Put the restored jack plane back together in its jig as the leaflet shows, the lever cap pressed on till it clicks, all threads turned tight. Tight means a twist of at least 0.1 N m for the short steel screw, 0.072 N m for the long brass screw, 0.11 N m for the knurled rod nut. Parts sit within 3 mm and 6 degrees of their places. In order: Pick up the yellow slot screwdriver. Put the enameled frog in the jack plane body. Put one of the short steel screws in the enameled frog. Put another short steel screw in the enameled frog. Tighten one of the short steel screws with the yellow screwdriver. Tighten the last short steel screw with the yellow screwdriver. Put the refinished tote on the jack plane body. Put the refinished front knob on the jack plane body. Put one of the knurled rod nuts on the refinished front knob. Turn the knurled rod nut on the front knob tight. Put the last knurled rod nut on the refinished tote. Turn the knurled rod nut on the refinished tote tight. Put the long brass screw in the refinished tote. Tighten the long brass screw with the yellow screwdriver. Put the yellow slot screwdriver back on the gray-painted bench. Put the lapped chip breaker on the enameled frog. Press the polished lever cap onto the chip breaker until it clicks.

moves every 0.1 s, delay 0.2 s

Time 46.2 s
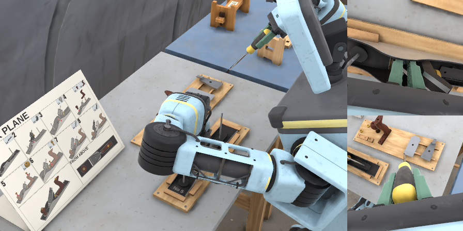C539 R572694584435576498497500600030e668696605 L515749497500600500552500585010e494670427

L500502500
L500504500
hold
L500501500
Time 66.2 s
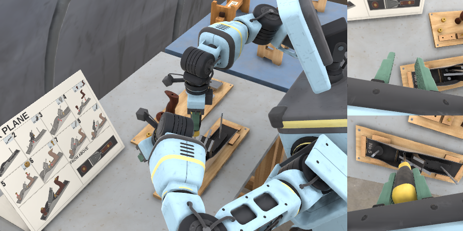C539 R516712496500600500512500599030e569659553 L481714468465582546579499562038e511676367

R500498501500451500500e499504501
R499499500500443500500
R499499500500441501500
R500500500500441501500
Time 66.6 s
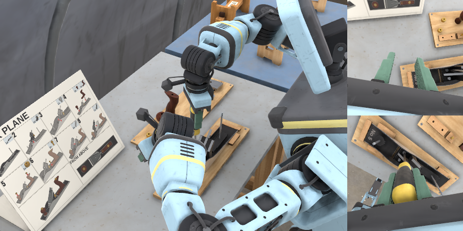C539 R516711496500600501462499592030e569660553 L481714468465582546579499562038e511676367

R500500500500441500500
R500500499500441500500
R500500499500441500500
R500500500500442500500
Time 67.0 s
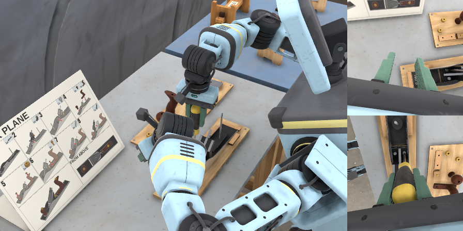C539 R516711496498600500404498528030e568664554 L481714468465582546579499562038e511676367

R500500500500442500500e500504502
R500500499500442500500
R500500499501443500500
R500500500501444500500
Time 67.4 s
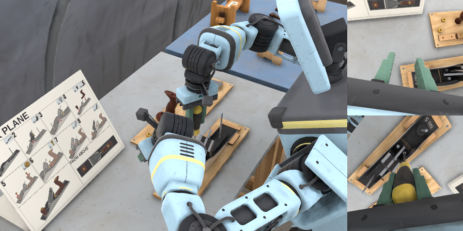C539 R516711496498600499418498443030e567668555 L481714468465582546579499562038e511676367

R500500500500446500500
R500501500500463500500
R500502500500485500500
R500503500
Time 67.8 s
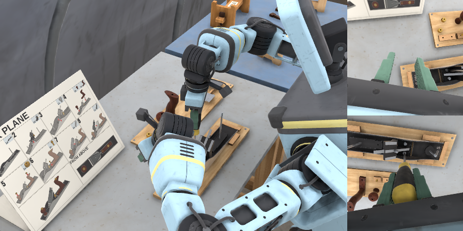C539 R516711496499600498485498401030e566670555 L481714468465582546579499562038e511676367

R500504500
hold
hold
R500501500500522500500
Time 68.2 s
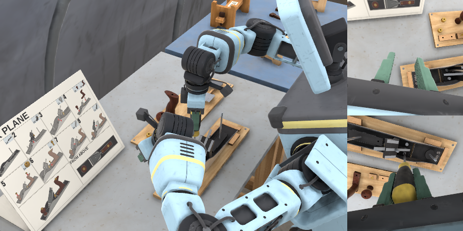C539 R516712496499600498491498400030e566672555 L481714468465582546579499562038e511676367

R500501500500545500500
R500501500500552500500
R500501500500552500500
R500501500500553500500
